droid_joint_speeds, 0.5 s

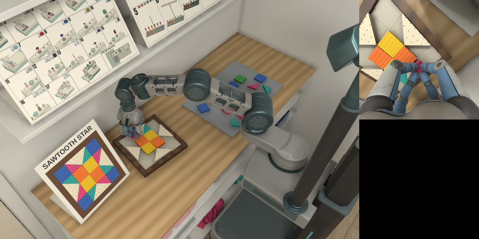R joints -4 -29 58 52 0 71 41, 666 290 67, -1 0 -100, 99 -14 -1, 16, tips 0 -18 158, 18 0 158, 0 16 158, -16 0 158. Torso joints 530. Base. Camera -102 852 1229, 43 -49 -76, -76 -65 -1

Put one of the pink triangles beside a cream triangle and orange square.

[0.02, -0.02, 0.03, 0.04, -0.01, -0.08, 0.01, 0.99, 0.000, 0.000, 0.000, 0.000, 0.000, 0.000, 0.000, 0.000, 0.000, 0.000, 0.000, 0.000, 0.000, 0.000, 0.000, 0.000]
